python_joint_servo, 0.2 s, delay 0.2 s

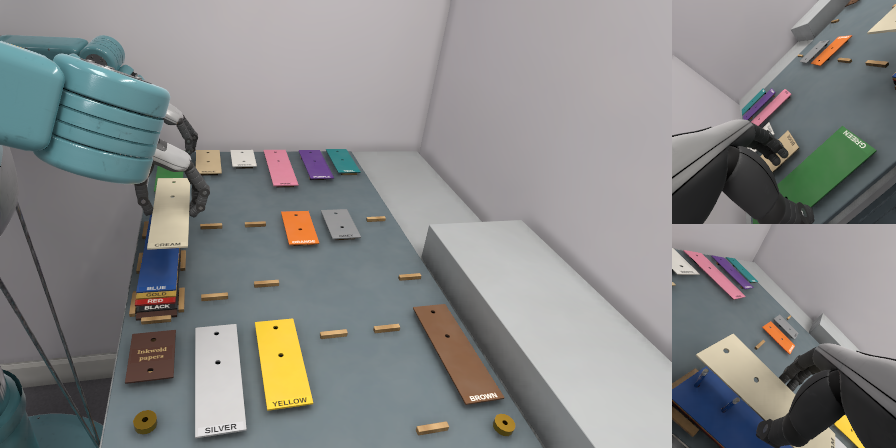R joints 75 -2 -107 106 32 -96 113, 353 77 104, 0 0 -100, 100 2 0, 53, tips 17 14 125, 21 83 126, 4 83 125. L joints -28 41 15 125 33 -57 15, 332 387 61, 0 0 -100, -100 0 0, 65, tips 15 -7 124, 21 -87 125, 4 -87 126. Torso joints 365. Base. Camera 413 -629 512, 26 81 -52, 97 -24 10
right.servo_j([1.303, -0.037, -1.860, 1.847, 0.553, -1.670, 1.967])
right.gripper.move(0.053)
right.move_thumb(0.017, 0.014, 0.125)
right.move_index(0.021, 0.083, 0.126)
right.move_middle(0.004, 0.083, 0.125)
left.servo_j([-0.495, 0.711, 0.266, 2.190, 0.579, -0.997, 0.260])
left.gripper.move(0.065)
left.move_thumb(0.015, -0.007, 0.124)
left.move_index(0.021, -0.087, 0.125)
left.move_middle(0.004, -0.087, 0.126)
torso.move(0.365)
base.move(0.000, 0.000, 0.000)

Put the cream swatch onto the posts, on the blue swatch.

right.servo_j([1.181, -0.031, -1.823, 1.866, 0.445, -1.751, 1.914])
right.gripper.move(0.039)
right.move_thumb(0.017, 0.017, 0.125)
right.move_index(0.021, 0.082, 0.126)
right.move_middle(0.004, 0.081, 0.125)
left.servo_j([-0.496, 0.712, 0.267, 2.192, 0.579, -0.999, 0.261])
left.gripper.move(0.066)
left.move_thumb(0.015, -0.006, 0.125)
left.move_index(0.022, -0.087, 0.125)
